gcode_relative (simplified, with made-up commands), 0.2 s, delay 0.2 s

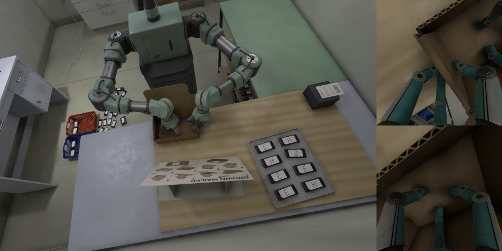R 481 -38 866, 0 0 -100, -90 -43 0, 51, tips 0 -33 147, 29 17 146, -29 17 146. L 490 112 886, -1 -19 -98, -7 -98 19, 15, tips 0 36 145, 5 2 147, -5 3 147. Base. Camera 926 90 1785, -44 -4 -90, 17 98 -13

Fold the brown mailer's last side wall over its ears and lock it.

T1 G91 G1 X0.1 Y0.5 Z0.0 A0.0 B0.0 C0.0 S49.5
T1 M100 (index) -1.0 0.0 0.3
T1 M100 (middle) 0.5 0.3 1.0
T2 G91 G1 X0.3 Y1.0 Z0.3 A-6.8 B0.5 C0.3 S42.6
